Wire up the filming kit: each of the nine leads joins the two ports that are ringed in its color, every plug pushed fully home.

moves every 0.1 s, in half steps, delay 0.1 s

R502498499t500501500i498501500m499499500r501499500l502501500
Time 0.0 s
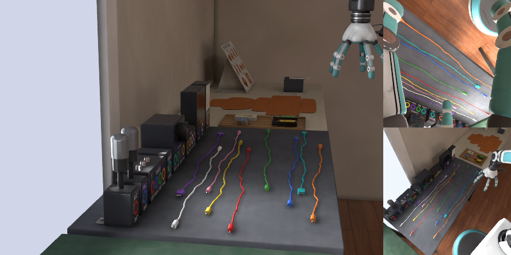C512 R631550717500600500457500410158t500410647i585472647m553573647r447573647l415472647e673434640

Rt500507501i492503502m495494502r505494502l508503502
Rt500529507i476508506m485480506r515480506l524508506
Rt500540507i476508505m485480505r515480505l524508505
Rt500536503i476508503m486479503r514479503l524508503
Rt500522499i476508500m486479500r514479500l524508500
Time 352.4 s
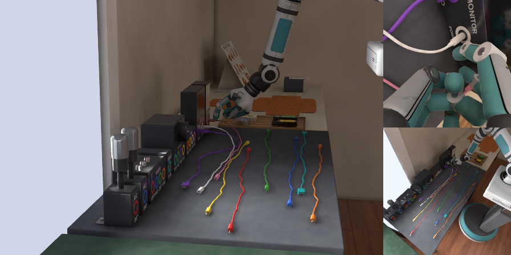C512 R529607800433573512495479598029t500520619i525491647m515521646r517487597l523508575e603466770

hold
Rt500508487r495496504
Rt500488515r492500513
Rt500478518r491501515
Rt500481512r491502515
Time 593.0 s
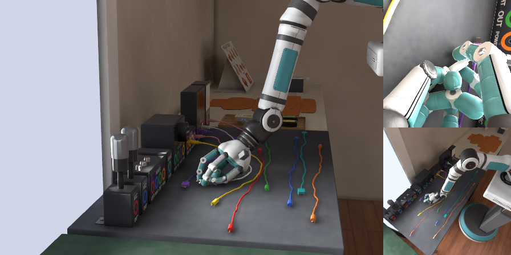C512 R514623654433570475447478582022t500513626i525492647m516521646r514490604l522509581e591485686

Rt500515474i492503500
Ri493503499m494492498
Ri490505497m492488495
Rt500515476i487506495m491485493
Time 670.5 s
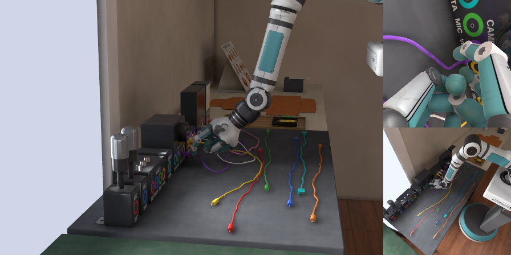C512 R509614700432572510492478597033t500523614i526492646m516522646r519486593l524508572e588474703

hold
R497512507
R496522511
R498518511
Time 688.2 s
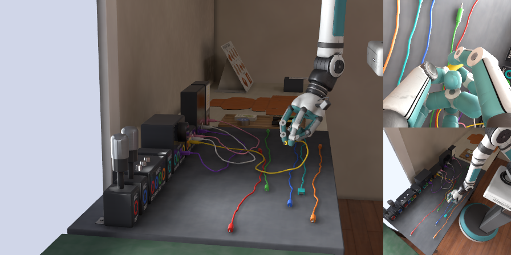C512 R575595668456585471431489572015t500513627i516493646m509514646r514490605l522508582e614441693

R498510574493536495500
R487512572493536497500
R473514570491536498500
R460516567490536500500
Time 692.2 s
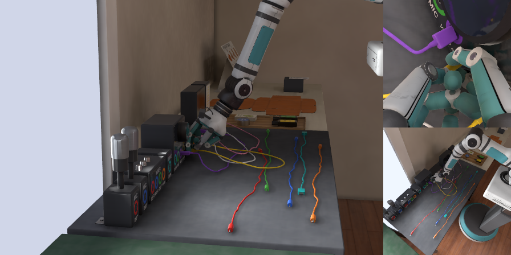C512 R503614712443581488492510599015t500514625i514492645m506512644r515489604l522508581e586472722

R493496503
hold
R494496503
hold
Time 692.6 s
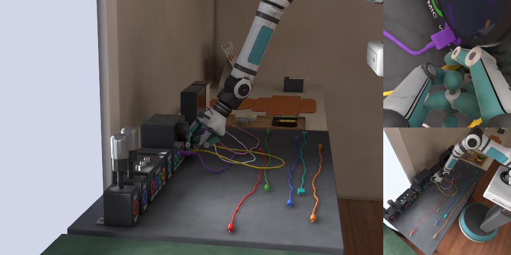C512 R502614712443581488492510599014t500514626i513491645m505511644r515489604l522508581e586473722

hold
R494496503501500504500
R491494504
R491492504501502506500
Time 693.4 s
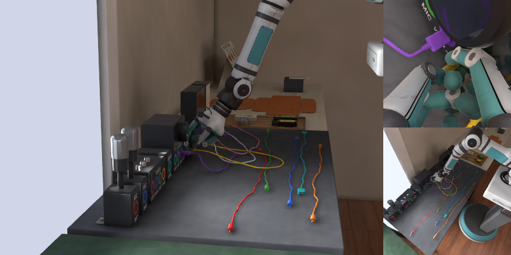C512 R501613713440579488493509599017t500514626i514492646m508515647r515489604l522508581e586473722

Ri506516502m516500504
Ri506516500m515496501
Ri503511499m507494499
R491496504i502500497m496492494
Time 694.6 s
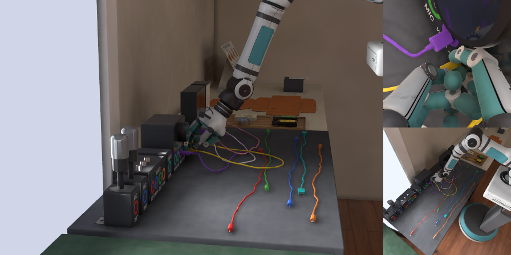C512 R502613712439579488493509599016t500514626i518494649m509513647r515489604l522508580e586472721

hold
Ri500500499m501502500
Ri504499500m506508500
Ri506499501m507508500
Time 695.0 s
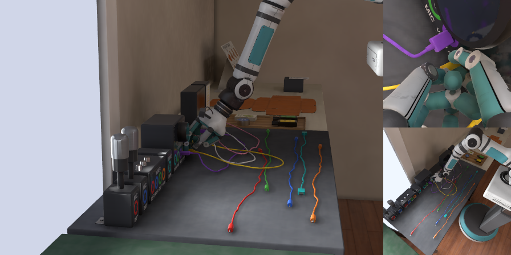C512 R502613712439579488493509599018t500514625i518493649m509516647r515489603l522508580e586472721

Ri508500502m508507500
Ri507501502m508507501
Ri506503502m507504502
Ri505504502m505502504
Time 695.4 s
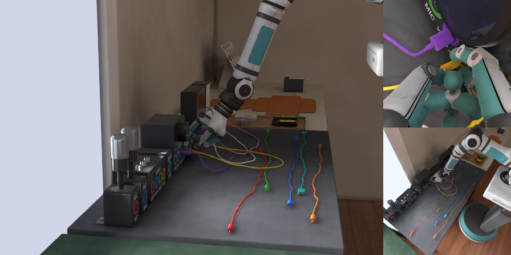C512 R502613712440579489493509599023t500514626i521492650m514522646r515489603l522508580e586472721

Ri503505502m501496503
Ri501506501m498491501
Ri500506500m498491501
hold
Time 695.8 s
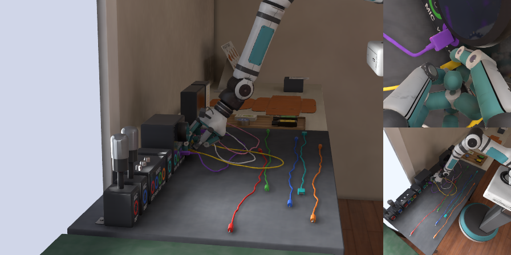C512 R502613712439579489493509599020t500514625i519494650m512516649r515489603l522508580e586472721

hold
Ri501499499m504510500
Ri502499498m503510500
R508500499i504499498m503510499
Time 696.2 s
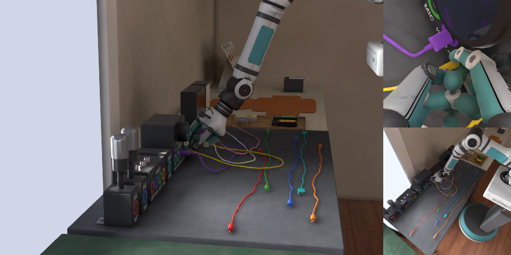C512 R502613712439579489493509599020t500514626i519493650m511518649r515489603l522508580e586472721

R522498496500502498500m505509499r497494490
R529500492500504498500i502500501m505503498
R531506492500504498500i501500500m501496499
R525512491500504498500m499494499
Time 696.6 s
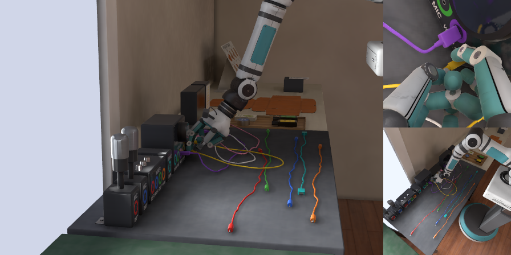C512 R506613711440579489495509599026t500515625i522493649m515526647r515489603l522508580e587471720

R519516492500504498500i501500499m498495500
R511512494i501500499
R506504499m500498500
Ri501500499
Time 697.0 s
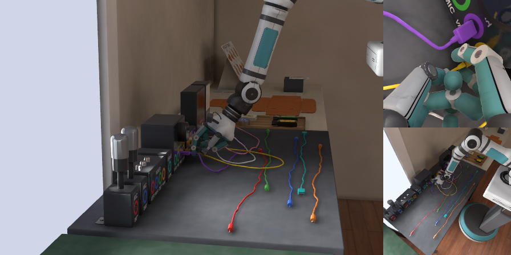C512 R509616709441580491497509600023t500515625i522493647m514520647r515489603l522508580e586472718

hold
Ri499500499
Ri490503500m494492500
hold
Ri490503500m494492500
Ri488504497m492489497
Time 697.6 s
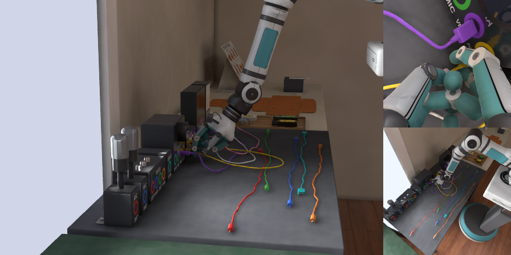C512 R509616709441580491497509600019t500515625i517495647m511515648r515489603l522508580e586472718

Ri490503497m493491496
hold
hold
Rm498495498
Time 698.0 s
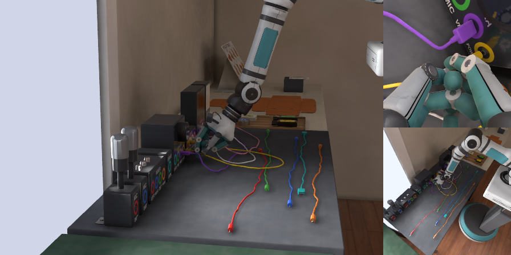C512 R509616709441580491497509600013t500515625i507497646m505508646r515489603l522508580e586472718

hold
hold
R499494504
R493488507
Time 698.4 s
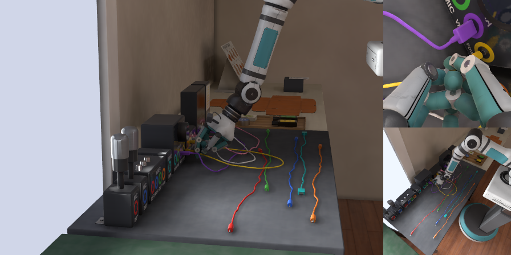C512 R509616709441580491497509600013t500515625i507496646m505508647r515489603l522508580e586472718

R489486508i496504497m498495497
R487488507i496507496m498494496
R485492505i497509496m499496497
R483494505i499511497m500496498
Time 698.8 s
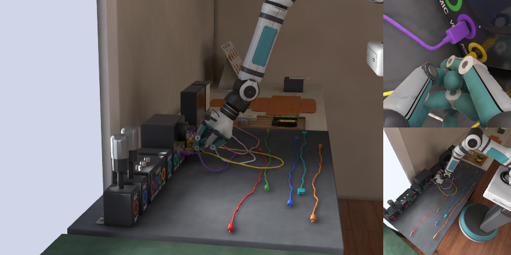C512 R507615711441580491497509600012t500515624i501496642m502507645r516489602l522508579e586472719

Ri504513501m500493498
R490494502i509514503m500489496
Ri513513505m500484493
Ri517512506m500484493
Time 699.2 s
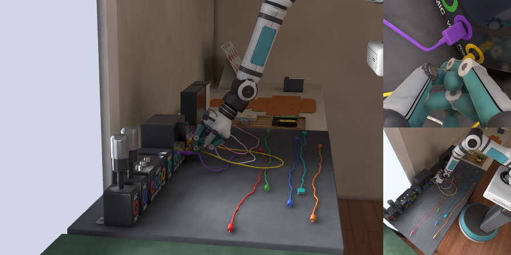C512 R506615711441580491497509600013t500515624i500499642m503509646r516489602l522508579e586472719

Ri519511506m500491496
R488494502i519511505m500494497
R484494503i514508503m500495497
R480492504
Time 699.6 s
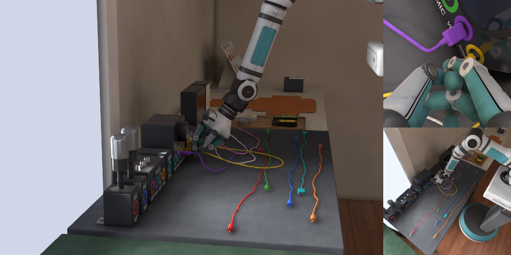C512 R506615711441580491497509600013t500515624i504498644m503509646r516489602l522508579e586472719

R479494506
Ri513509503
Ri513511504m501492497
Ri514512504m502488496
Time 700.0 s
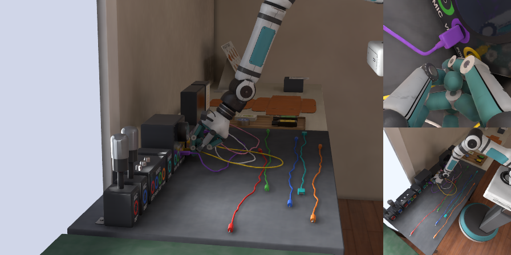C512 R505615711441580491497509600013t500515624i504497643m502508645r516489602l522508579e586473719

Ri514513505m503484494
R485494505i513513504m503480492
R480496504i512514504m502478490
R476496504i512514504m501477488
R476496504
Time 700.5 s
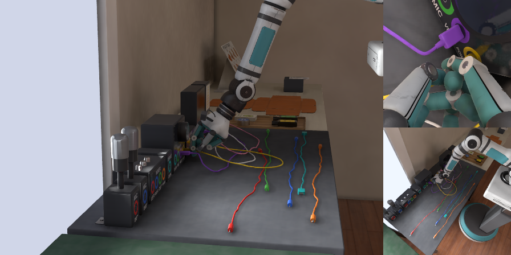C512 R505615711441581491497509600011t500515624i503496644m502506645r516488602l522508579e586473719

R476496504
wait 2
R484494503
R494494501
R500496500
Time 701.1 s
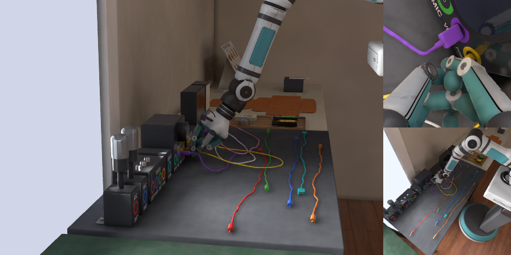C512 R505615711441580491497509600011t500515624i504495646m502506645r516488602l522508579e586473719

R506496499
R506494499i500505497m500498498
Ri501507497
Ri498506496m498499498
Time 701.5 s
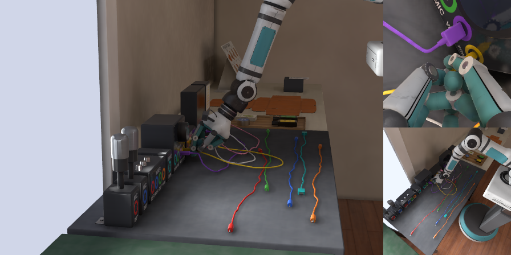C512 R506615711441580491497509600012t500515624i508495648m504505646r516488602l522508579e586472719

Ri497505497
Ri497503498
Ri510499501m507507501
hold
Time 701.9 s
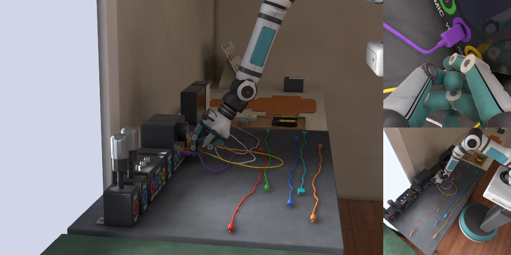C512 R505615711441580491497509600014t500516623i508495645m504508645r516488601l522508579e586472719

Ri510499501m507507501
Ri511500500m508507500
Ri511501499m509506499
Ri512502499m510506499
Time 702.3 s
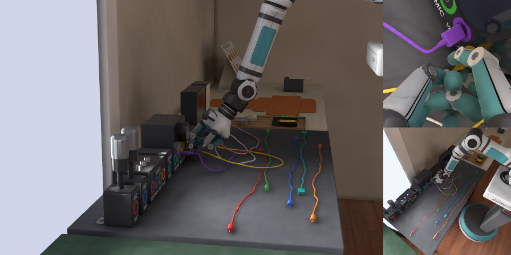C512 R506615711441580491497509600020t500516624i517493645m510516645r516488601l522508579e586472719

Ri512502499m510506499
Ri514500501m510509501
Ri511497503m502504502
Ri500497503m496500502
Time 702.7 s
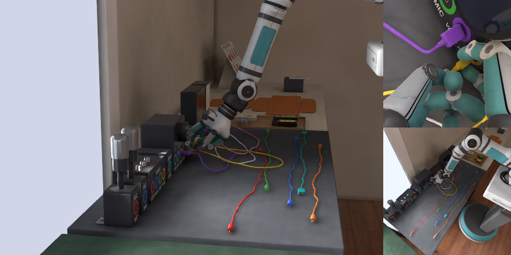C512 R506615711441580491497509600029t500516623i532494645m522524645r516488601l523508579e586472719

Ri493498501m494497501
Ri491500500
Ri493500500m497498500
R505494503i496500500
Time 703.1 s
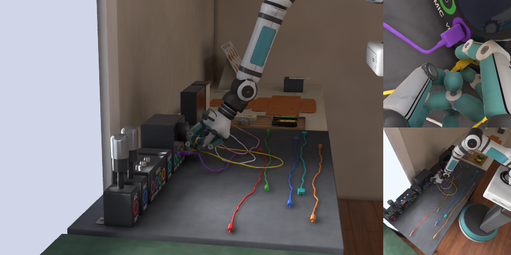C512 R506615711441580491497509600026t500516624i528492647m517522647r516488601l523508579e586472719

R515482505500500502500
R526472509501500506500
R532472516502500512500
R530478521503500518500
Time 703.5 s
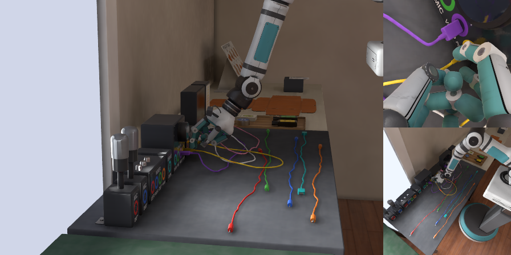C512 R510610713437577491496508600025t500516623i525492647m515522647r516488601l523508579e588467720

R526484521503500518500
R519488517503500514500
R510492510501500508500
hold
